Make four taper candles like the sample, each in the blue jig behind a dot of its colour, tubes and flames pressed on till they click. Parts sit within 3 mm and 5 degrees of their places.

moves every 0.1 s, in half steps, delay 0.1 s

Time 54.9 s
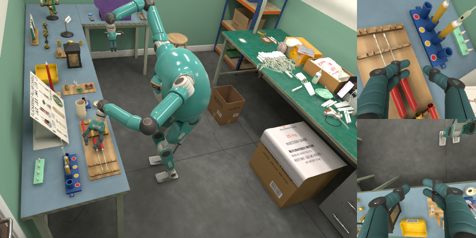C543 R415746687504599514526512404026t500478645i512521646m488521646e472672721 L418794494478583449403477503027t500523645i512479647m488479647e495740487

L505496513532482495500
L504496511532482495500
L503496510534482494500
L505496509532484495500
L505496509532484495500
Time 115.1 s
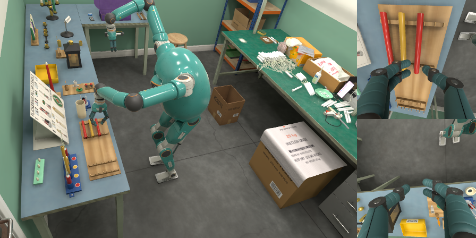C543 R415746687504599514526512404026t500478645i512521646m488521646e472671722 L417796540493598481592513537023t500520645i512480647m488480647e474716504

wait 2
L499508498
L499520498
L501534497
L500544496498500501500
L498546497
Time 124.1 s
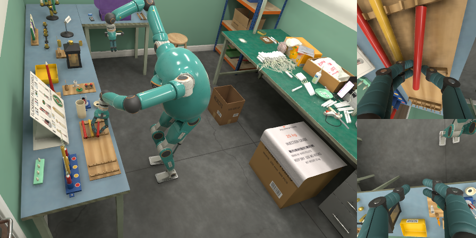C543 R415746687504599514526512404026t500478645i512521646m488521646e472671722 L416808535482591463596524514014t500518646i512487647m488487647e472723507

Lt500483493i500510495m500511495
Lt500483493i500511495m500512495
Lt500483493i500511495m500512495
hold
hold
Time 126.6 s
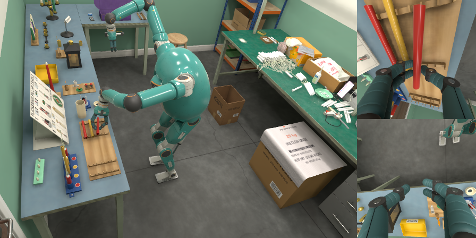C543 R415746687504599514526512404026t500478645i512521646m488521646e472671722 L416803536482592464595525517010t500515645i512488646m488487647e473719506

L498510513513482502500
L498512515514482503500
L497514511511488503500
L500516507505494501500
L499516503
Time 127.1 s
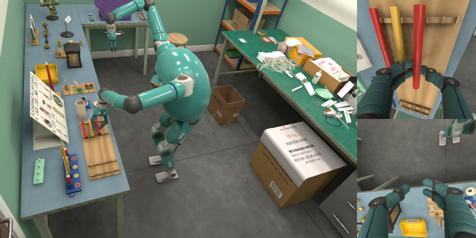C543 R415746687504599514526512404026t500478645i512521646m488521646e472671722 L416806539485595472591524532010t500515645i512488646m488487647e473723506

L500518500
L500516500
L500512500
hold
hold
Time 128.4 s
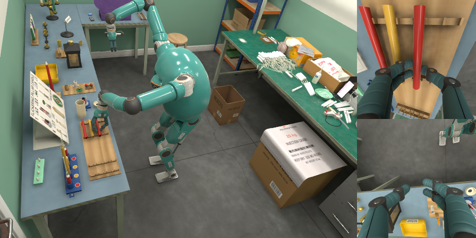C543 R415746687504599514526512404026t500478645i512521646m488521646e472671722 L416810539485595472591525532014t500517646i512486647m488486647e472725507

Lt500504500i500495500m500495500
Lt500502500
Li500497500
hold
L500500500500498500500
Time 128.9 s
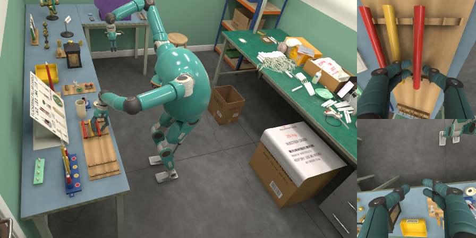C543 R415746687504599514526512404026t500478645i512521646m488521646e472671722 L416810539485595472591525532024t500521646i512481647m488480647e472725507

L500500500503498501500
L502500499
L502498496505498501500
L501496497507496503500
L502496499507498503500
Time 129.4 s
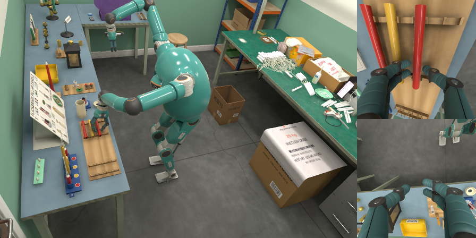C543 R415746687504599514526512404026t500478645i512521646m488521646e472671722 L416809539484595474591524535024t500521646i512480647m488480647e473725506

L503498501505500501500
hold
hold
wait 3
Lt500494500i500505500m500505500
hold
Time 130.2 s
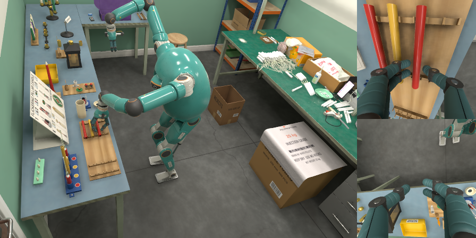C543 R415746687504599514526512404026t500478645i512521646m488521646e472671722 L417809539483596477590524536024t500521646i512480647m488480647e475725504

Lt500494500i500505500m500505500
Lt500494500i500506500m500506500
Lt500499500i500506500m500501500
Lt500495498i500503499m500504499
Lt500489495i500507496m500508496
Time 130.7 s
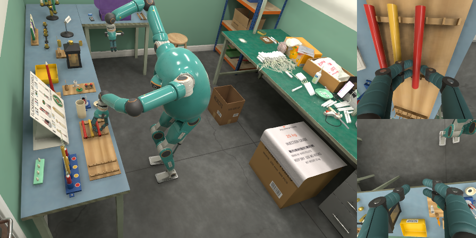C543 R415746687504599514526512404026t500478645i512521646m488521646e472671722 L417809539483596477590524536014t500516647i512486648m488485647e475725504

Lt500483492i500511494m500512494
Li500512494m500513494
Li500512495m500513495
L500496500t500484493
L500486500
L500472500e501478497
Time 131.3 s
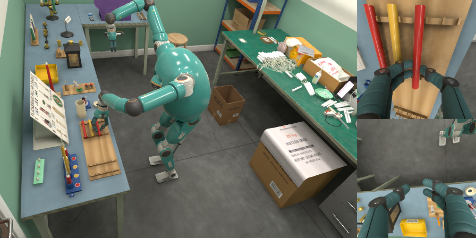C543 R415746687504599514526512404026t500478645i512521646m488521646e472671722 L417809539483596477590524536011t500514645i512486646m488486646e475725504

L500460500e502470496
L500458500
L500468500
L500482500
hold
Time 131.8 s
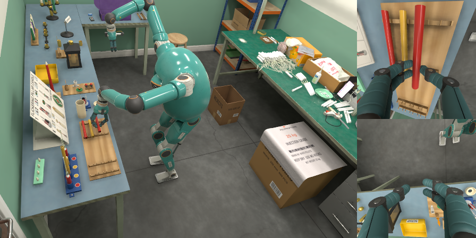C543 R415746687504599514526512404026t500478645i512521646m488521646e472671722 L417800539483596477590524536011t500514645i512486646m488486646e475719503

hold
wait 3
L500490500
L500476500
L499454498501498502500
L500440493502496503500
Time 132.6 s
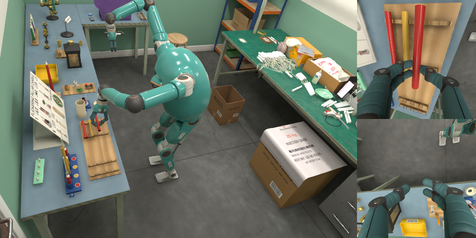C543 R415746687504599514526512404026t500478645i512521646m488521646e472671722 L416797539483596477590524536011t500514645i512486646m488486646e476717502

L497438472507492512500
L493446453514488520500
L490458441517484525500
L488468437519482528500
L490472436519482528500
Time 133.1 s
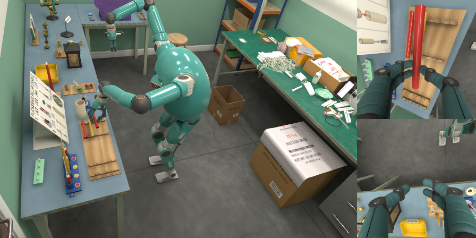C543 R415746687504599514526512404026t500478645i512521646m488521646e472671722 L415782531472595483583532546011t500514645i512486646m488486646e486710493

L490470436519482528500
L489470439519482528500
L489472439518482526500
L491472438518482526500
L491472438519482528500
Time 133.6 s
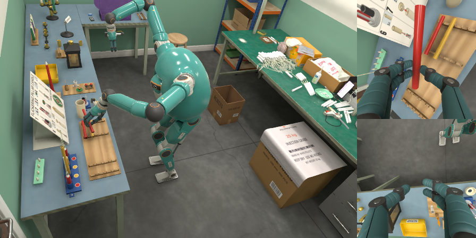C543 R415746687504599514526512404026t500478645i512521646m488521646e472671722 L412774514451587493564542565011t500514645i512486646m488486646e503710481

L490470436519482528500e559490478
L492470435519482528500
L492466435519482528500
L495468433518482526500
L497466432518484526500
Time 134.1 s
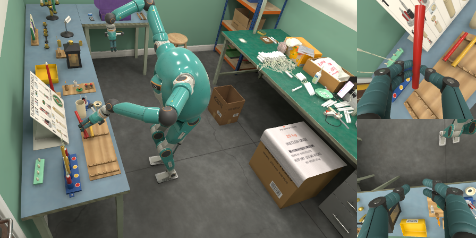C543 R415746687504599514526512404026t500478645i512521646m488521646e472671722 L409766497431572497540542581011t500514645i512486646m488486646e518709475

L498464431519484528500
L497462429519482528500
L501460427521482527500
L503458424521482527500
L505456422519482528500
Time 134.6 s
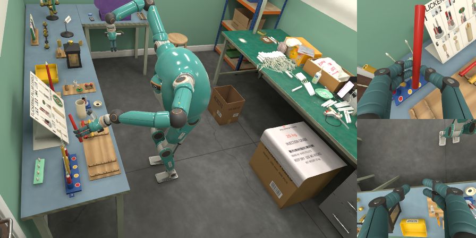C543 R415746687504599514526512404026t500478645i512521646m488521646e472671722 L408754476414551496514532594011t500514645i512486646m488486646e532708473

L508452420518484526500
L510448415519484528500
L512444411519484528500
L513446413521484527500
L514444410521482527500
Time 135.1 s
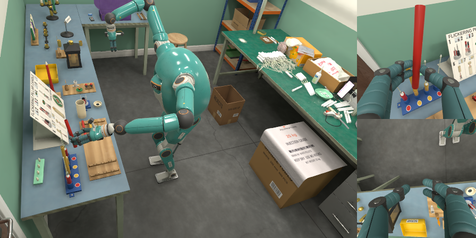C543 R415746687504599514526512404026t500478645i512521646m488521646e472671722 L411740454405529489493516599011t500514645i512486646m488486646e538707473

L510450415518484526500
L489468432514488520500
L470492453510492513500
L465504472
L475510485
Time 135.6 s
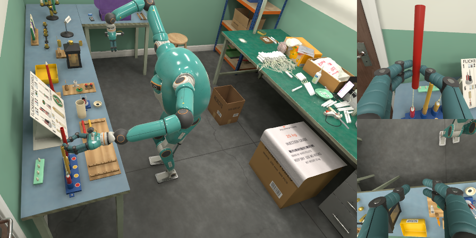C543 R415746687504599514526512404026t500478645i512521646m488521646e472671722 L410731437403514482482500598011t500514645i512486646m488486646e535708473

L488504496
L497502499
hold
hold
hold
L498508501t500477488i500517493m500518492
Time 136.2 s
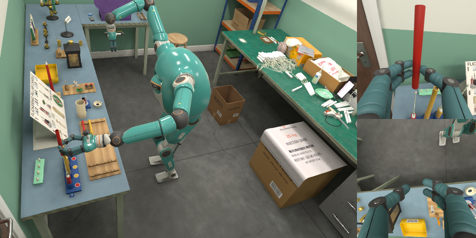C543 R415746687504599514526512404026t500478645i512521646m488521646e472671722 L406733435403514481481500598011t500514645i512486646m488486646e531709473

L499518503499500498500t500474486i500520491m500521491
L499530503
L498538501497500499500i500521491
L498546501e501544497
L500550500
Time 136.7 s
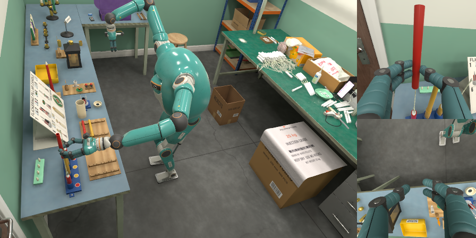C543 R415746687504599514526512404026t500478645i512521646m488521646e472671722 L406740436403514481481501598010t500513645i512486646m488486646e530713473

L502562499
L500572500
L499582498
L499580498500498500500
L500574500
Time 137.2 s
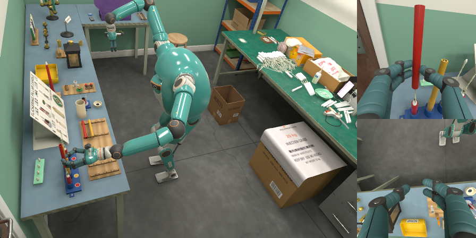C543 R415746687504599514526512404026t500478645i512521646m488521646e472671722 L406758436403514481481502598010t500513645i512486646m488486646e529726473

L502564499
L500542500
L500528500
hold
L500506500
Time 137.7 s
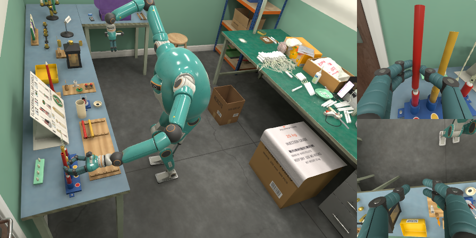C543 R415746687504599514526512404026t500478645i512521646m488521646e472671722 L406771436403514480480502598010t500513645i512486646m488486646e527735474

hold
L500500500
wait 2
L498508501
L497516502501500502500
L497520502
L498520501
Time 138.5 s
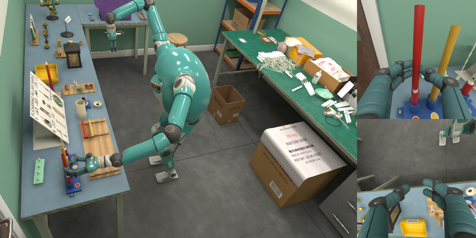C543 R415746687504599514526512404026t500478645i512521646m488521646e472671722 L405773436403514480480501598010t500513645i512486646m488486646e526736475

L500522500
L500522500
L500520500
L500520500
L500524500
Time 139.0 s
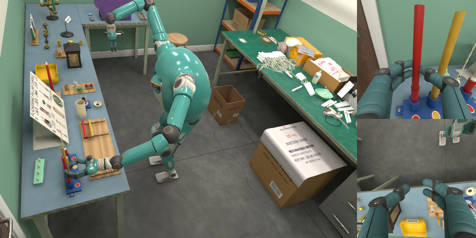C543 R415746687504599514526512404026t500478645i512521646m488521646e472671722 L405777436403513481481501598010t500513645i512486646m488486646e524739476

L500526500
hold
hold
L500514500
L501504502
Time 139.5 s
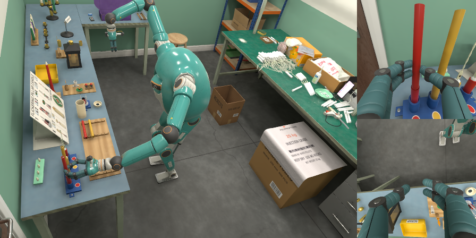C543 R415747687504599514526512404026t500478645i512521646m488521646e471671722 L405778436403512481481501598010t500513645i512486646m488486646e523740476

L502504499
L502504499
L500504500
hold
Lt500480490i500516493m500517493
Lt500493497i500506498m500506498
Lt500501500i500499500m500499500
Lt500502500i500498500m500498500
Lt500503500i500497500m500497500
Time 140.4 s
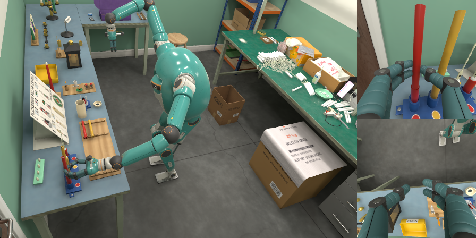C543 R415746687504599514526512404026t500478645i512521646m488521646e472671722 L405777436403514480480501598012t500515645i512486647m488485647e524739476

Lt500503500i500496500m500496500
Lt500503500
hold
Lt500502500
hold
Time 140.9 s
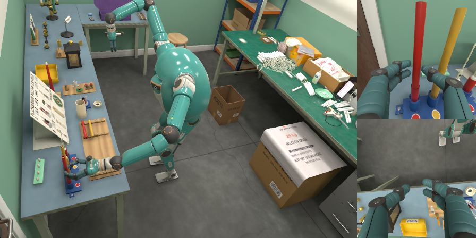C543 R415746687504599514526512404026t500478645i512521646m488521646e472671722 L405778436403514480480501598022t500520645i512481647m488480647e524739476

L503500501
L510498501t500501500
L523496503
L545492508
L559488516498502497500
L545488532492508486500
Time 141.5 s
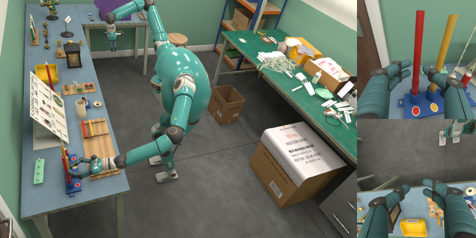C543 R415746687504599514526512404026t500478645i512521646m488521646e472671722 L412777438403514480480501598023t500521645i512481647m488480647e530738474

L519490547486512476500
L497494553484514470500
L485498553483516468500e502494499
L478498553483516468500e491504501
L480500552483516468500e479500501
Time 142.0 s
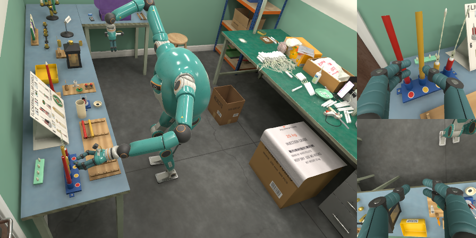C543 R415746687504599514526512404026t500478645i512521646m488521646e472671722 L414775450407535488494517598023t500521645i512481647m488480647e538732473

L480496552483516468500e472486500
L480498552483516468500e465482500
L478500553483516468500
L478498553483514468500
L479498555482516469500
